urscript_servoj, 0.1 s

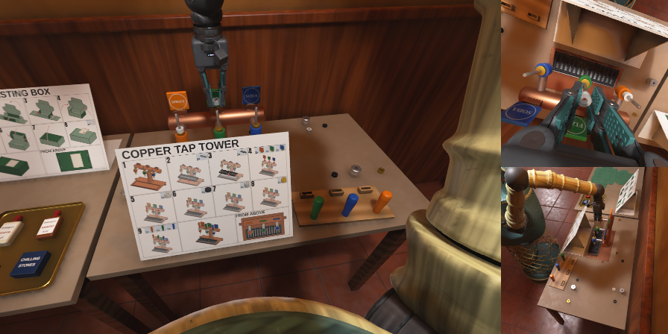R joints 157 16 20 104 -26 -61 40, 697 -178 1029, 1 0 -100, 24 97 0, 18. Torso joints 469. Base. Camera 125 -33 1321, 66 -29 -69, -40 -92 0
servoj([2.7375, 0.2876, 0.3500, 1.8160, -0.4559, -1.0603, 0.7063])
rq_move(215)
set_torso([0.469])
set_base([0.000, 0.000, 0.0000])

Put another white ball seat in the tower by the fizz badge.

servoj([2.7322, 0.2864, 0.3490, 1.8280, -0.4549, -1.0446, 0.7097])
rq_move(255)
set_base([0.000, 0.000, -0.0003])
